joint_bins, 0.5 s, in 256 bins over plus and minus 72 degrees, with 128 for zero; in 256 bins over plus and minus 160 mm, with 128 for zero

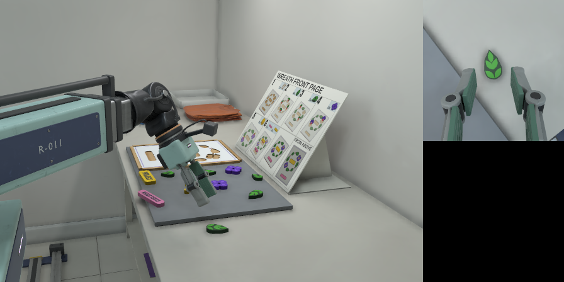R joints -45 90 17 22 -33 -85 82, 506 276 85, 45 -32 -83, -59 -81 0, 38. Torso joints 564. Base. Camera 252 -557 476, 29 91 -30, 95 -30 2

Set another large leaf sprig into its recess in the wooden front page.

128 122 129 129 128 133 131 101 128 128 129 128
